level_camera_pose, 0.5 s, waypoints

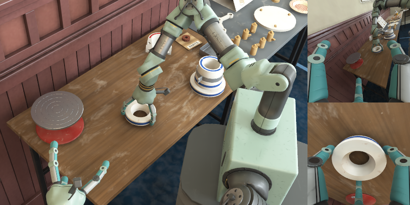R 19 1203 1106, -11 99 5, -32 1 -95, 125, tips 0 -71 147, 60 35 146, -61 36 147. L -156 884 612, 7 7 100, 99 -10 -6, 142, tips 0 82 147, 71 -41 147, -71 -41 147. Base. Camera 1231, 4 72 69, 100 -6 0
R505801526489599505468501405125t500500500i500500500m500500500 L461721403507507600599490494142t500500500i500500500m500500500 B500500500

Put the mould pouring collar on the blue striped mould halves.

R508791529489599506466501406107t500515502i478487502m525486502
